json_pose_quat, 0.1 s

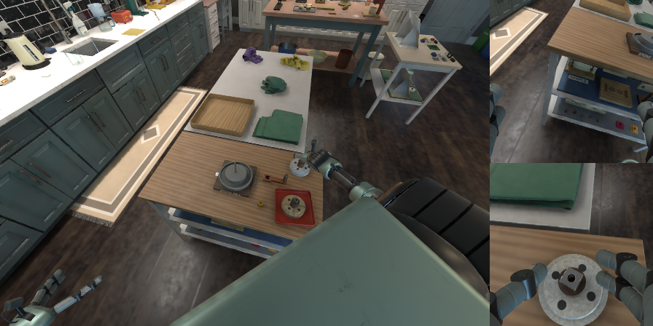R 495 -607 112, 58 -40 -71, -57 -82 0, 47, tips 0 -32 145, 12 31 147, -12 32 146. L 431 366 180, 65 -57 -50, -56 -81 18, 126, tips 0 75 145, 12 -74 147, -12 -74 147. Base. Head -30 52. Camera 117 -37 841, 53 -31 -79, -50 -87 0
{"right": {"position": [0.495, -0.607, 0.112], "rotation": [0.114, 0.881, -0.278, 0.365], "gripper": 0.047, "thumb": [0.000, -0.032, 0.145], "index": [0.012, 0.031, 0.147], "middle": [-0.012, 0.032, 0.146]}, "left": {"position": [0.431, 0.366, 0.180], "rotation": [0.224, 0.838, -0.217, 0.448], "gripper": 0.126, "thumb": [0.000, 0.075, 0.145], "index": [0.012, -0.074, 0.147], "middle": [-0.012, -0.074, 0.147]}, "base": [0.000, 0.000, 0.000], "head": [-0.524, 0.908]}

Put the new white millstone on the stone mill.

{"right": {"position": [0.495, -0.607, 0.105], "thumb": [0.000, -0.033, 0.145], "index": [0.012, 0.032, 0.147]}}
